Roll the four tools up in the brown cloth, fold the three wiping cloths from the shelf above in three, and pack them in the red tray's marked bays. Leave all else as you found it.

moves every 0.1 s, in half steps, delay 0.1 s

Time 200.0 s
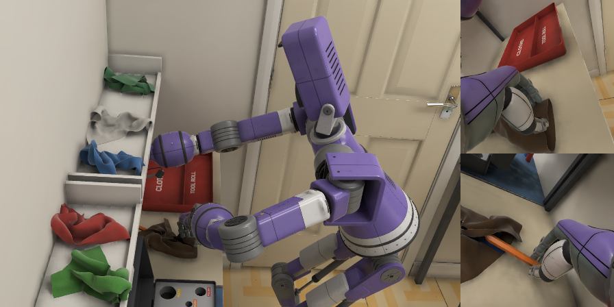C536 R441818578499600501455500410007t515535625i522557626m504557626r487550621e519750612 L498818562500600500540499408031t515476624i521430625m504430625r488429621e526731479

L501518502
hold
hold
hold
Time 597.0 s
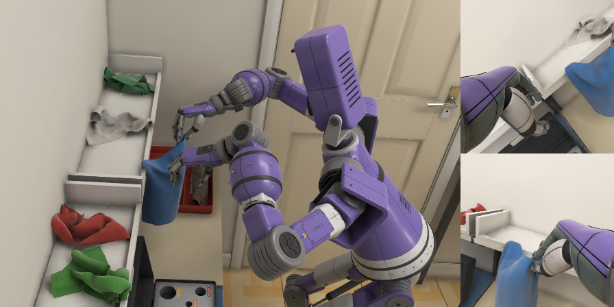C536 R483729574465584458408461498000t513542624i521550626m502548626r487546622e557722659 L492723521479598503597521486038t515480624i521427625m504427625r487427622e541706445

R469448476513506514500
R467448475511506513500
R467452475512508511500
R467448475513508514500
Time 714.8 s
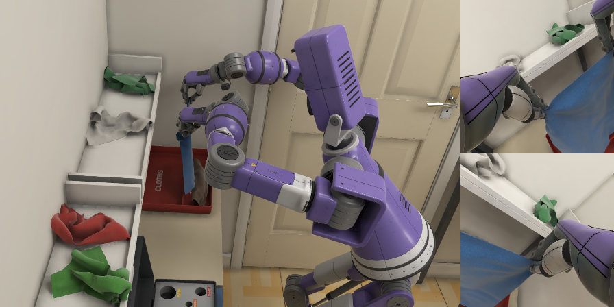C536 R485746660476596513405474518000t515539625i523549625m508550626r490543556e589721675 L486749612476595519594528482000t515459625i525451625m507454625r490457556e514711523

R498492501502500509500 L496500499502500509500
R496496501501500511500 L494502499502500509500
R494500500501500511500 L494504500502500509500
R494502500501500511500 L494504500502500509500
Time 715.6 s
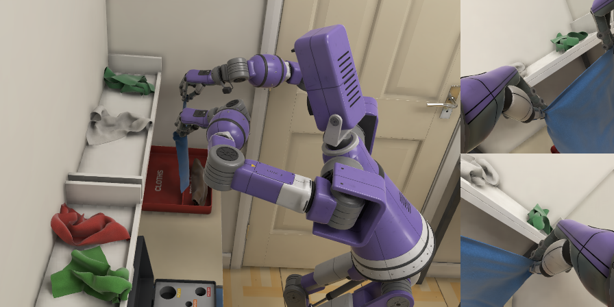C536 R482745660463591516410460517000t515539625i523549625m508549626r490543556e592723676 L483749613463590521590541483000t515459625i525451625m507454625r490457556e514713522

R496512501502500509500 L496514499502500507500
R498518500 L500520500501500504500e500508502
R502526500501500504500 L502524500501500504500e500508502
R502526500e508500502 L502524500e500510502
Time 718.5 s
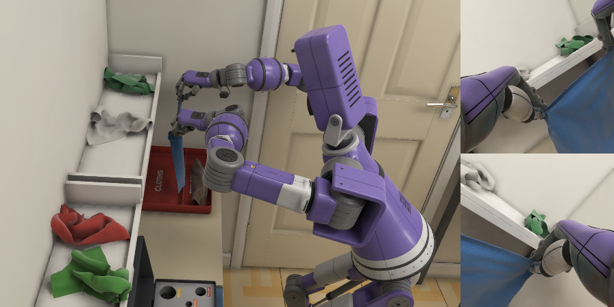C536 R478745660455588518414452517000t515539625i523549625m508549626r490543556e591723676 L479749612456587522586548484000t515459625i525451625m507454625r490457556e513714522

R475504500 L475502500
R479508501 L478510498500500502500
R484516500501500502500 L484516498
R492522500 L492524500501500502500
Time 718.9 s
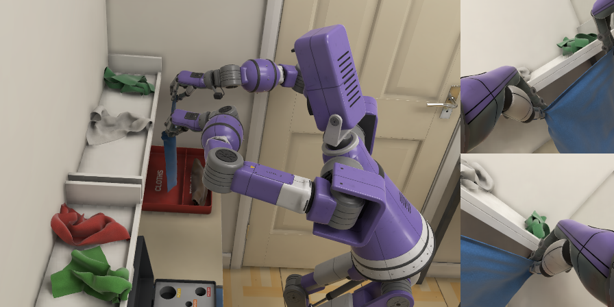C536 R473746660453587518415451517000t515539625i523549625m508549626r490543556e587724675 L474751612454586522585550484000t515459625i525451625m507454625r490457556e513714521

R500526500 L500526500
R504528501 L506528501
R506526500 L506526500
R512524501 L512524501e500508506
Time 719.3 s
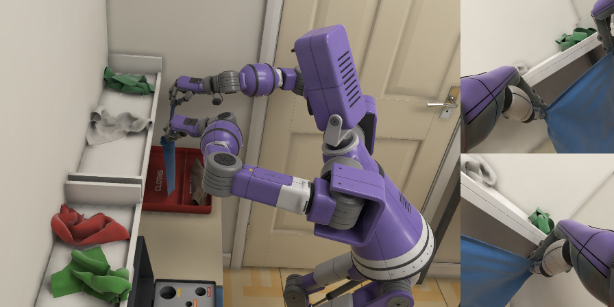C536 R473751660453586519415450516000t515539625i523549625m508549626r490543556e587726675 L474756612454586523585550484000t515459625i525451625m507454625r490457556e513717522

R516518500 L516518500e501500504
R520512501 L520510501
R518504501 L518506501
R514502502 L516504500
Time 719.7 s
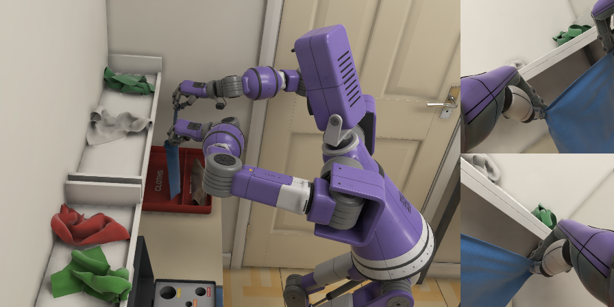C536 R476754660453586519415450516000t515539625i523549625m508549626r490543556e590727675 L477759612453585523585551484000t515459625i525451625m507454625r490457556e513718522

R510502501 L510502501
L506500500
hold
R500500500
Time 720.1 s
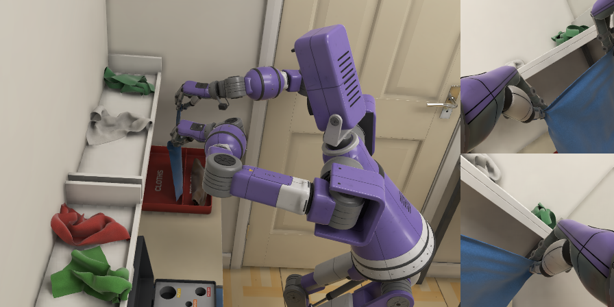C536 R478755660453586519415450516000t515539625i523549625m508549626r490543556e592727676 L479759612454585523585550484000t515459625i525451625m507454625r490457556e513719523

hold
hold
hold
hold
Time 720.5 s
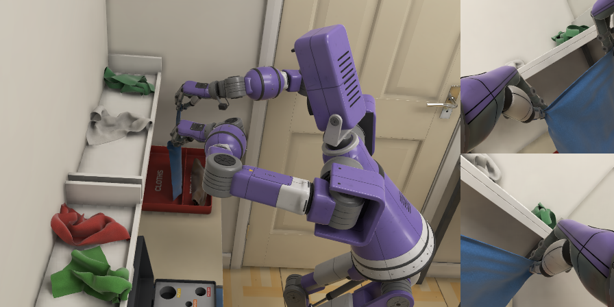C536 R478755660453586519415450516000t515539625i523549625m508549626r490543556e592727676 L479759612454586523585550484000t515459625i525451625m507454625r490457556e513719523

hold
hold
hold
hold
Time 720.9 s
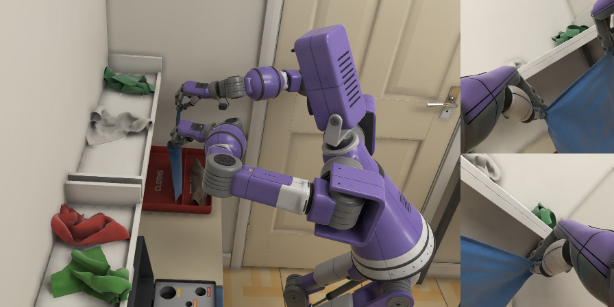C536 R478755660453586519415450516000t515539625i523549625m508549626r490543556e592727676 L479759612454586523585550484000t515459625i525451625m507454625r490457556e513719523

hold
hold
hold
hold
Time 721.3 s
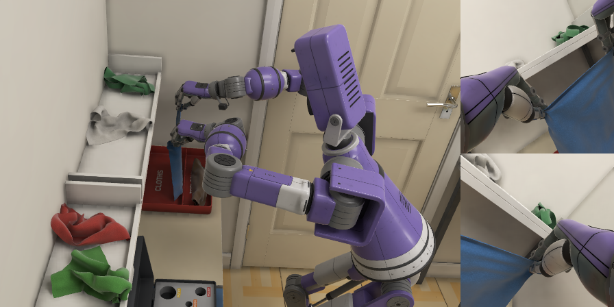C536 R478755660453586519415450516000t515539625i523549625m508549626r490543556e592727676 L479759612454586523585550484000t515459625i525451625m507454625r490457556e513719523

hold
R502504500 L502504500
R506508500500500502500 L504508501
R508512500 L506512500500500502500
R508514500499498504500 L506516500
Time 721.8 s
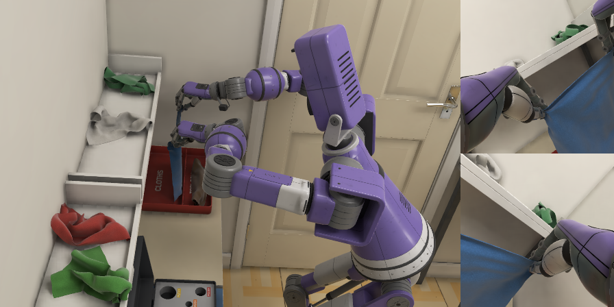C536 R479756660452586518415449517000t515539625i523549625m508549626r490543556e592727676 L479760612453585523585550484000t515459625i525451625m507454625r490457556e513719523

R500516500501498504500 L500518500501500504500
R492520500501500504500 L492518500501500504500
R485518500501500504500 L485518500501500504500
R485518500499500504500 L484518500501500504500
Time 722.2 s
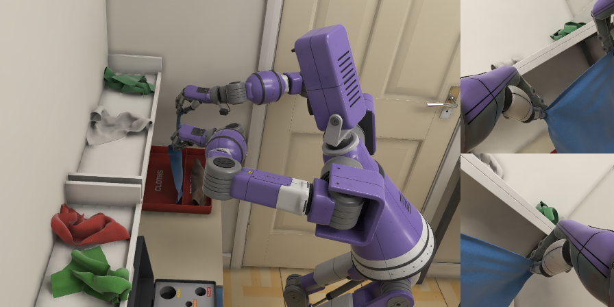C536 R478759660450584518417447516000t515539625i523549625m508549626r490543556e593729676 L479764612451584523583553484000t515459625i525451625m507454625r490457556e513722523

R484518500 L484518498
R482518497501500502500 L482518497500500502500
R482518499501500502500 L482518499
R482518499 L482518499e500504500
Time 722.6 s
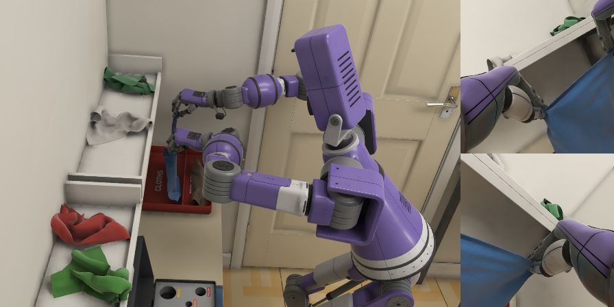C536 R474763660448583519418445515000t515539625i523549625m508549626r490543556e590731675 L475768612449583523582554484000t515459625i525451625m507454625r490457556e513724523

R482518499e483504496 L482518499501500502500
R482518499 L482518499
R482516499501500502500 L482518499
R484518500 L484516500
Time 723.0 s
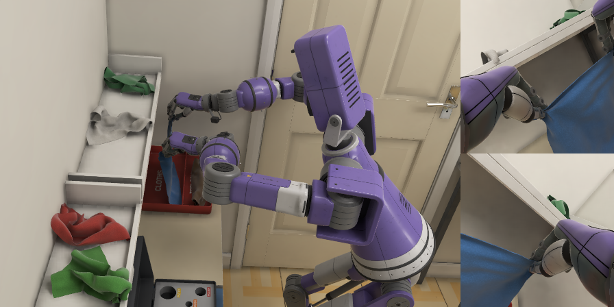C536 R471766660448583518418445516000t515539625i523549625m508549626r490543556e587732674 L471771612449582524582555484000t515459625i525451625m507454625r490457556e513726523

R482518499500500502500 L482518497
R480518499 L482518499500500502500
R482518499 L482518499
R482518499 L484518500
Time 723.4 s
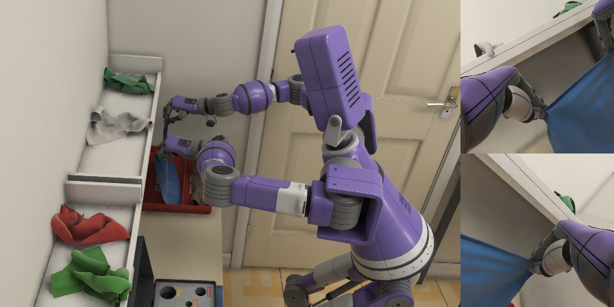C536 R467770660447583518419444516000t515539625i523549625m508549626r490543556e584735673 L468775612448582523581556484000t515459625i525451625m507454625r490457556e514728523

R482518499501500502500 L482518499
R482518499 L482518499501500502500e502506500
R484518500 L482518499
R484518500 L482516499
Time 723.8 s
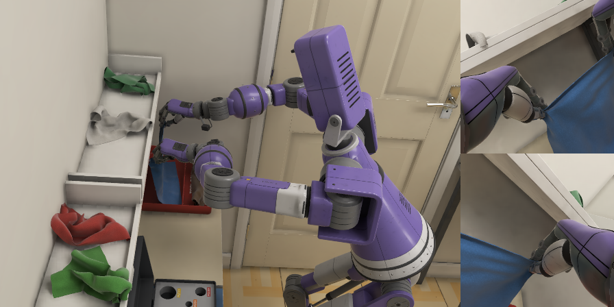C536 R463774660446582519419443515000t515539625i523549625m508549626r490543556e580737671 L464779612447582524581557485000t515459625i525451625m507454625r490457556e514731524

R484516498 L484516498
R486512498500500502500 L488514499
R490508499 L492510500
R494508500 L494506500
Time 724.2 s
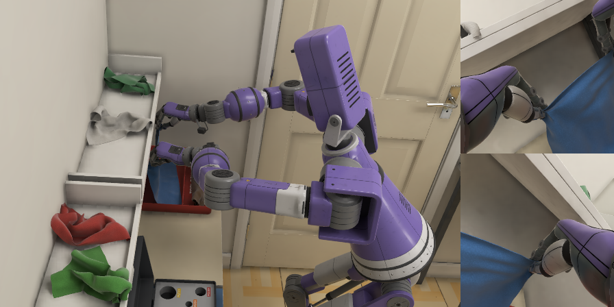C536 R460777660445582519419443515000t515539625i523549625m508549626r490543556e577739669 L461782612447582524581557485000t515459625i525451625m507454625r490457556e514733525

L496502499
hold
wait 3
R502496500 L502498500
R506494501 L506494500
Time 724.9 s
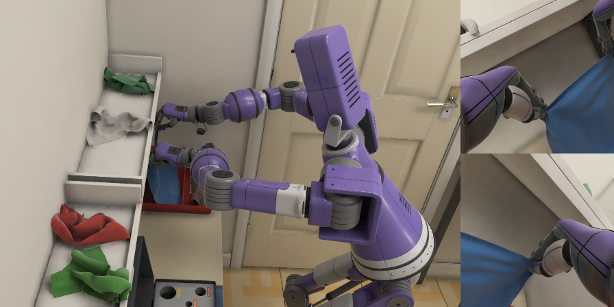C536 R459777660445582518420443515000t515539625i523549625m508549626r490543556e577740669 L460782612447581524581557485000t515459625i525451625m507454625r490457556e514733525

R512490501 L510490501
R516486500500502498500 L513486499
R520482501 L515484500
R521482499500500498500 L516482500
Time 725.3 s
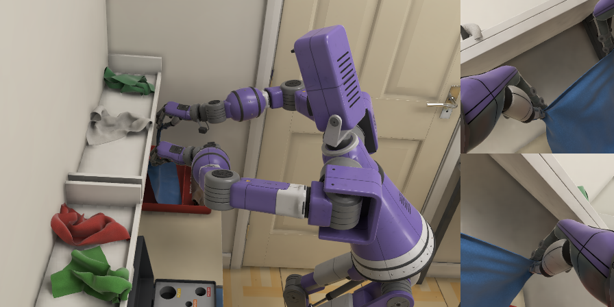C536 R461775660446582519419443516000t515539625i523549625m508549626r490543556e579739670 L462780612447581524581557485000t515459625i525451625m507454625r490457556e514732524

R522482502 L516482502499502498500
R523482500500500498500 L518482503e498480500
R522480502 L516482500500500498500
R521480499499500498500 L516482500
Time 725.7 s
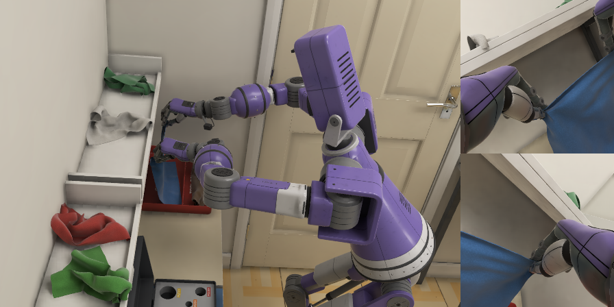C536 R466772660447582519419444516000t515539625i523549625m508549626r490543556e582736672 L465777612448582524581556484000t515459625i525451625m507454625r490457556e514730524

R521480499 L516482500500500498500
R521482499500500498500 L516482500
R522482502500500498500 L516482500
R522480502 L516482500499500498500
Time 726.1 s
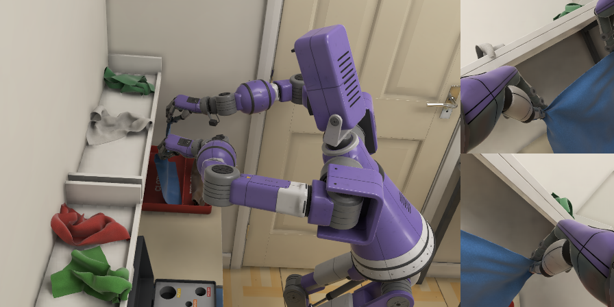C536 R470768660448583519418445516000t515539625i523549625m508549626r490543556e586734674 L469773612449582524582555484000t515459625i525451625m507454625r490457556e513727523

R522480502500500498500 L518482501
R523482500 L516482500
R523484500499500498500 L516482500
R523484500 L516482502500500498500
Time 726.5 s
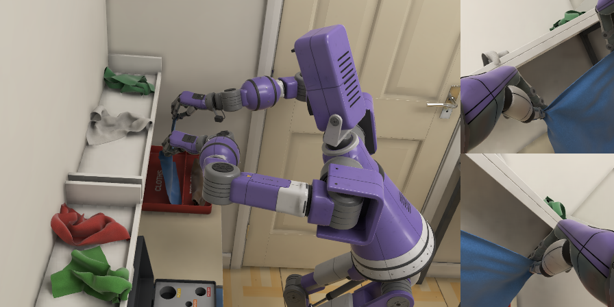C536 R475764660448584519418446516000t515539625i523549625m508549626r490543556e590732675 L472769612450583524582555484000t515459625i525451625m507454625r490457556e513725523

R523484500499500498500 L518482503e500482500
R523484500500500498500 L516482500499500498500
R525482500500500498500 L516480500
R523482500 L516484500
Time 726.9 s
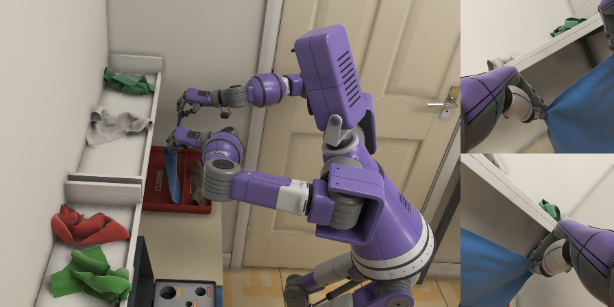C536 R480761660450584519417447516000t515539625i523549625m508549626r490543556e594729676 L476766612450584524583554484000t515459625i525451625m507454625r490457556e513722523

R523482500499500498500 L516482500500500498500
R523484500 L516482500
R521486499 L515484500
R516488500500500498500 L512488501500500498500
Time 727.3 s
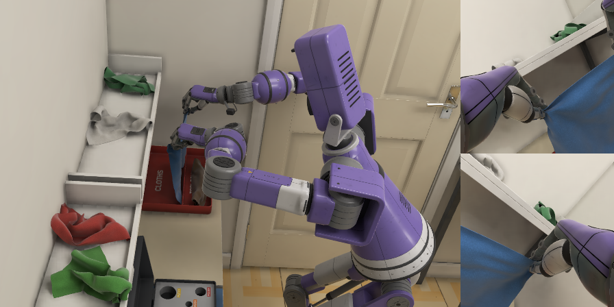C536 R485757659451585518416448516000t515539625i523549625m508549626r490543556e599728677 L479762612452584524583553484000t515459625i525451625m507454625r490457556e513721523

R512490501 L510492502
R508492500 L506494501
L504496501
hold
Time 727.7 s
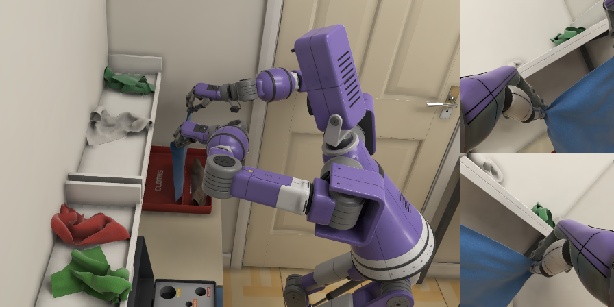C536 R488755660451585519416448516000t515539625i523549625m508549626r490543556e601726677 L481760612452585524584552484000t515459625i525451625m507454625r490457556e513720523

R500500500
hold
hold
hold
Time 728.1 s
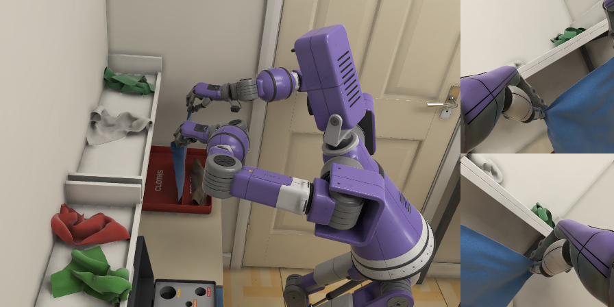C536 R488755659451585519416449516000t515539625i523549625m508549626r490543556e601726677 L482760612452585524584552484000t515459625i525451625m507454625r490457556e513720523

hold
R498504500 L498504500
R496508501 L496506499
R492512500 L492510498498498500500
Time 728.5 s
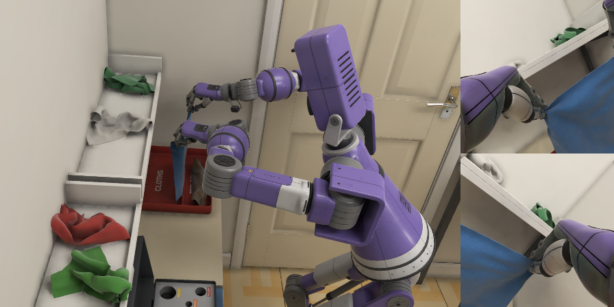C536 R488755659451585519416448516000t515539625i523549625m508549626r490543556e601726677 L481760612452585524584552484000t515459625i525451625m507454625r490457556e513720523

R490514499500500502500 L490512499
R485514500 L490516499
R484516500500500502500e486500498 L488516499501500502500e500504500
R480514499501500504500 L486514498501500504500
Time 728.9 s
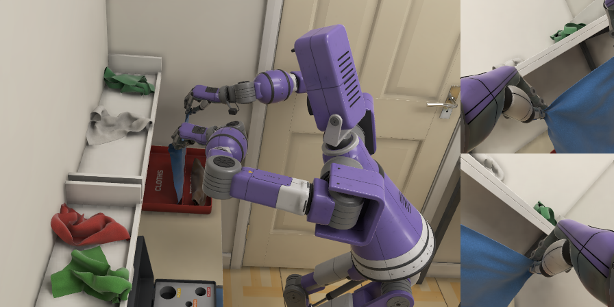C536 R486758660451585518416448516000t515539625i523549625m508549626r490543556e599728677 L480762612452585523584552484000t515459625i525451625m507454625r490457556e513721523

R480512499 L485512500501500504500
R482514499501500502500 L485514500501500502500
R481514501501500502500 L485514500501500502500
R479514501 L484514498
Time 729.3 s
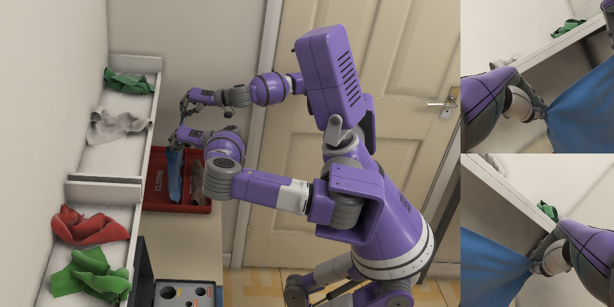C536 R481760659449584519417446516000t515539625i523549625m508549626r490543556e596728676 L477765612450584523583554484000t515459625i525451625m507454625r490457556e513722523

R479514501500500502500 L486516498500500502500
R480516499 L484516498
R481516501 L485516500
R482516499500500502500 L485516500
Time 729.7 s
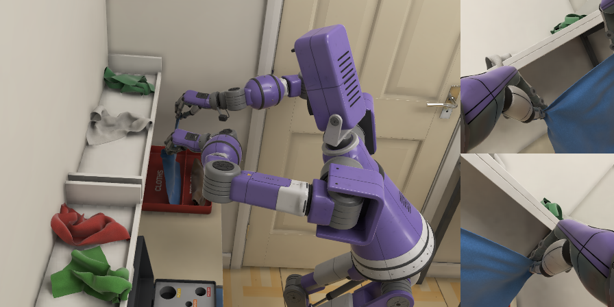C536 R477764660448583519418445516000t515539625i523549625m508549626r490543556e592730676 L474768612449583523582555484000t515459625i525451625m507454625r490457556e513725523

R482516499 L484516500501500502500
R480516499 L484516500
R480516499502500500500 L484514498
R481514501 L486514498e500502500
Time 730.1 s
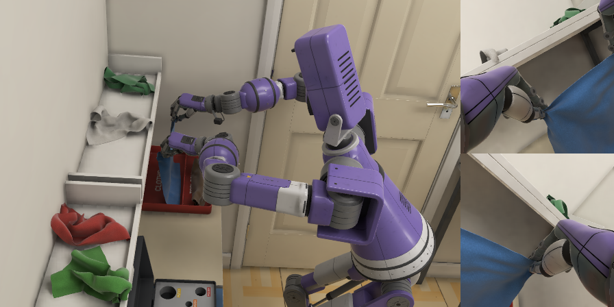C536 R473767660447583519418445516000t515539625i523549625m508549626r490543556e589733675 L470772612448582524582556485000t515459625i525451625m507454625r490457556e513727523

R482514499501500502500 L485516500
R481514501500500502500 L485516500
R480516499 L485514500
R479516501 L484516498500500502500
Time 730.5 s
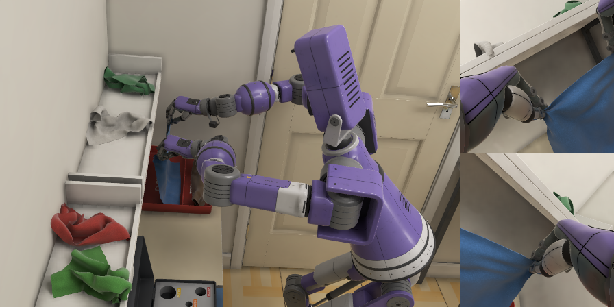C536 R469770660447582519419444515000t515539625i523549625m508549626r490543556e585735673 L467775612448582524582556485000t515459625i525451625m507454625r490457556e514728524

R480516499 L486516498
R482514499501500502500 L485516500
R482514499 L485514500
R480516499e482504491 L484516500
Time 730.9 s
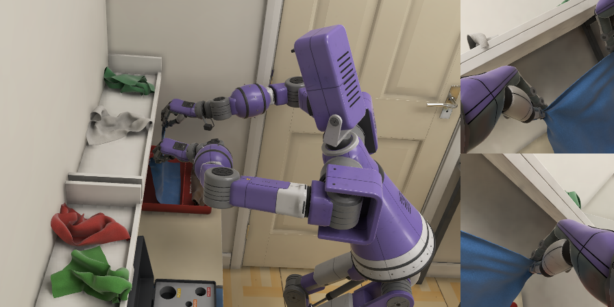C536 R465773660446582519419443515000t515539625i523549625m508549626r490543556e581737672 L464778612448582523581556484000t515459625i525451625m507454625r490457556e514731524

R479516501 L485516500501500502500
R484512500500500502500 L488512499
R487510501 L490510499
R490506499 L492508498
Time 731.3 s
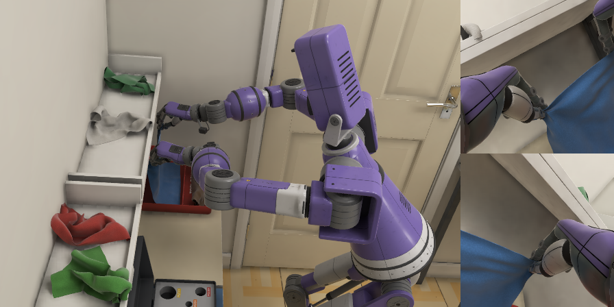C536 R461776660446582519419443515000t515539625i523549625m508549626r490543556e578738670 L461781612447581524581557485000t515459625i525451625m507454625r490457556e514733525

R492506500 L494508499
R496504501 L496504499
hold
hold
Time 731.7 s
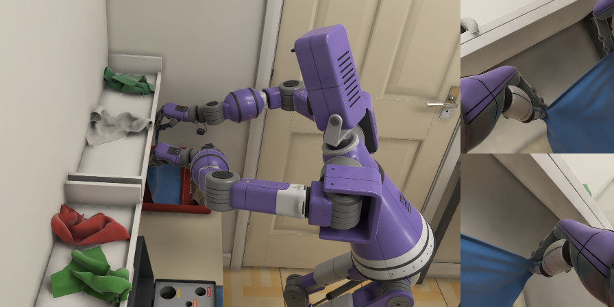C536 R459777660445582519420442515000t515539625i523549625m508549626r490543556e576739669 L460782612447581524581557485000t515459625i525451625m507454625r490457556e515734525

hold
R502502499 L502500500
R504504499500500498500 L504504499499500498500
R508508500499500496500 L508506500499502496500
R510508501500500494500 L510508501500500494500
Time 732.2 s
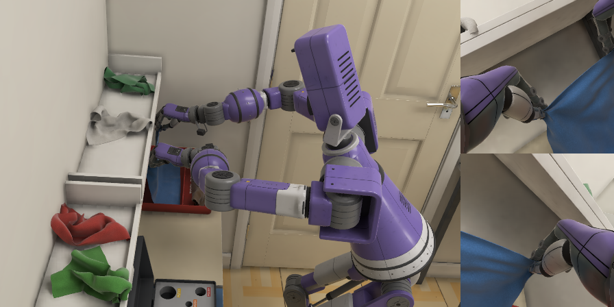C536 R460778660446582519419443515000t515539625i523549625m508549626r490543556e577739669 L460783612448582524581556484000t515459625i525451625m507454625r490457556e515734525

R512510501500500494500 L512510501500500494500e500496502
R512510501500500494500 L514512502500500494500
R512512501498500493500 L512512501498500493500
R512512501498500493500 L512512501498500493500
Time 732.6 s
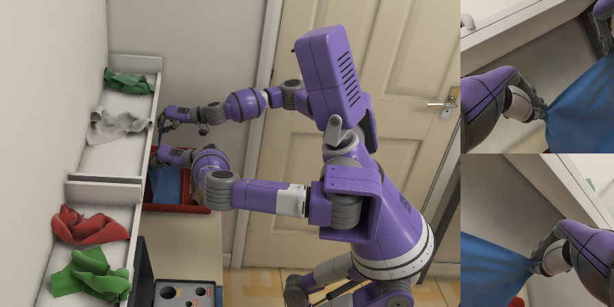C536 R463780660450584519417447516000t515539625i523549625m508549626r490543556e578739670 L463785612451584523583553484000t515459625i525451625m507454625r490457556e515734525

R513512499498500493500 L512512501500500494500
R513512499500500494500 L515512500500500494500
R512510501500500494500 L513512499500500494500
R514512502500500494500 L513512499498500493500
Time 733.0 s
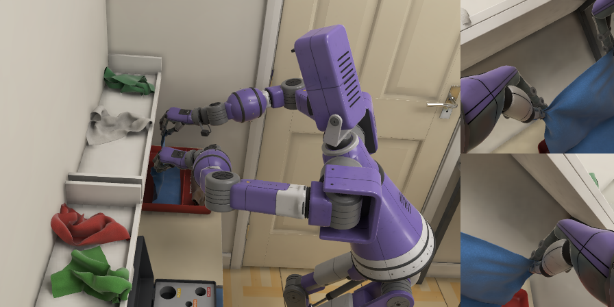C536 R465783659454587518414451516000t515539625i523549625m508549626r490543556e579738670 L466788612455586523586549484000t515459625i525451625m507454625r490457556e515734525

R512512501498500493500 L514512502498500493500
R513514499498500491500 L514512502500502494500
R512512501 L514512502500502494500
R513512499500500494500 L513512499500500492500
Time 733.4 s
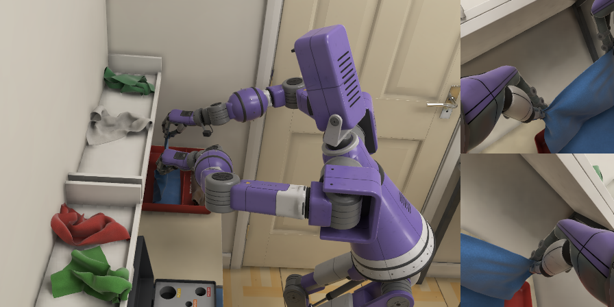C536 R468785660458589517412456517000t515539625i523549625m508549626r490543556e580737671 L469790612459589522588545483000t515459625i525451625m507454625r490457556e515735525

R513512499498500493500 L514512502498500491500
R512510501498500491500 L512512501498500493500
R514512502 L514512502500500494500e501498504
R514514502500500494500 L515512500500500494500
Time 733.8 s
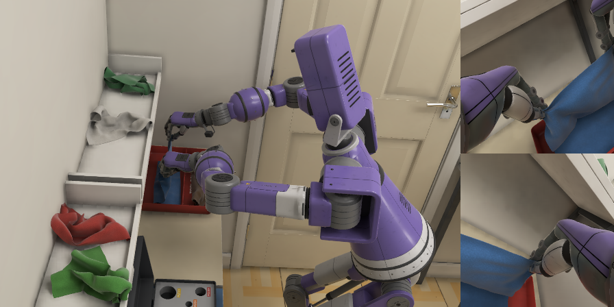C536 R471788660462591516410460517000t515539625i523549625m508549626r490543556e581737671 L471793612464591521590540482000t515459625i525451625m507454625r490457556e515736525

R514514502500500494500 L512512501500500494500
R512514501498500493500 L512514501498500493500
R513514499498500493500 L514512502498500493500
R513512499500500494500 L515512500500500494500
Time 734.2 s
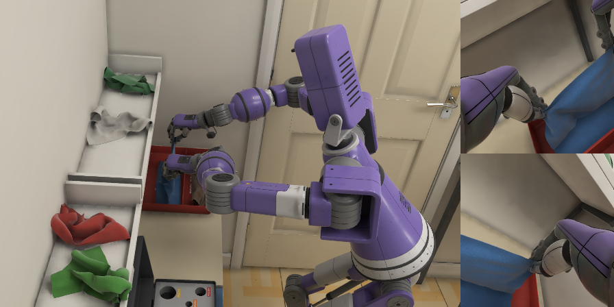C536 R474791660466593515408464518000t515539625i523549625m508549626r490543556e582737672 L474796612468593520592536482000t515459625i525451625m507454625r490457556e515737525

R515512500500500494500 L515512500500500494500
R513512499500500494500 L515514500500500494500
R512514501498500493500 L514514502500500494500
R512514501498500493500 L514514502498500493500
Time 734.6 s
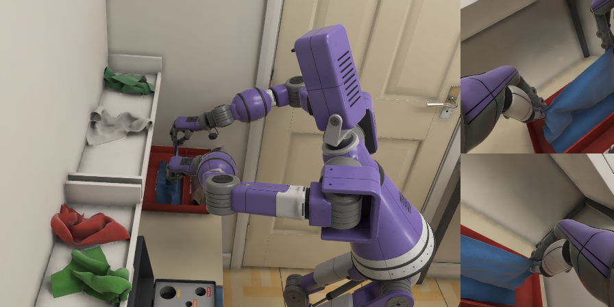C536 R477793659470594515407468518000t515539625i523549625m508549626r490543556e583736672 L478798612472594520593531482000t515459625i525451625m507454625r490457556e516738525

R514514502500500494500 L514512502497500495500
R514514502500500494500 L515512500499500496500
R514514502500500492500 L515514500500500494500
R514512502498500493500 L515514500500500494500
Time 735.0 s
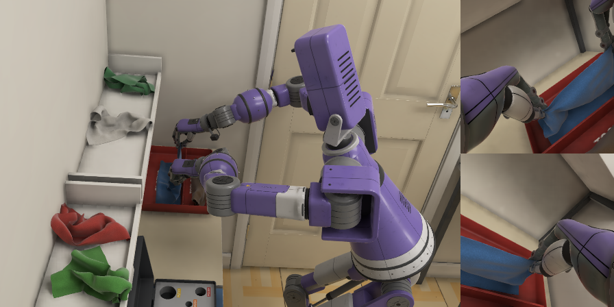C536 R479796660475596514406472518000t515539625i523549625m508549626r490543556e584736672 L481801612476595519594528482000t515459625i525451625m507454625r490457556e516739526

R513512499498500493500 L514514502498500493500
R512514501500500494500e501492502 L514512502498500493500e501498504
R510512501500500494500 L512510501500500494500e499498504
R510508501499500496500 L510510501499500496500
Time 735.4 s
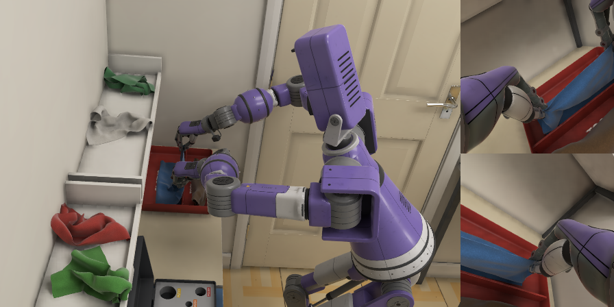C536 R482799660479597513404477518000t515539625i524549625m508549626r490543556e584736673 L484804612480596518596523481000t515459625i525451625m507454625r490457556e516740526

R508506500499500496500 L506508500
R504504499 L504504499500500498500
L502502499500500498500
hold
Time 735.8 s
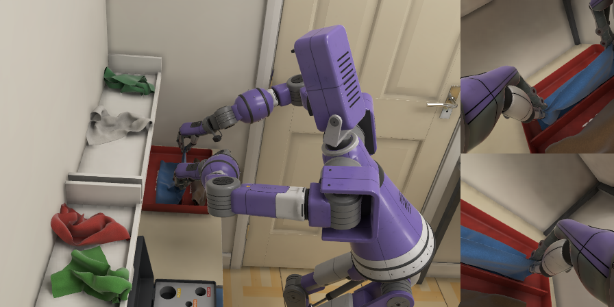C536 R484800660481597512404479518000t515539625i524549625m508550626r490543556e584735673 L485805612482597518596521481000t515459625i525451625m507454625r490457556e516740527

R500500500
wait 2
R498502500 L498502500
R494506500500500498500 L496504501
R490510499 L494508500499500498500
R487512501499500498500 L490508499
